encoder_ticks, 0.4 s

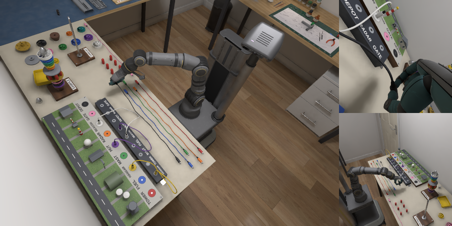R joints 5 1 -31 88 9 48 -41, 451 -265 81, 3 -34 -94, 99 -9 6, 2, tips 15 28 90, 15 49 92, 6 38 54. Torso joints 231. Base. Camera 805 411 987, -43 -33 -84, -75 65 13
2107,2054,1693,3051,2148,2589,1587,2,15,28,90,15,49,92,6,38,54,231,0,0,2048

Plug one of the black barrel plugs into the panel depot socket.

2134,2129,1688,2906,2325,2747,1680,0,16,31,89,16,45,90,6,38,54,231,0,0,2048
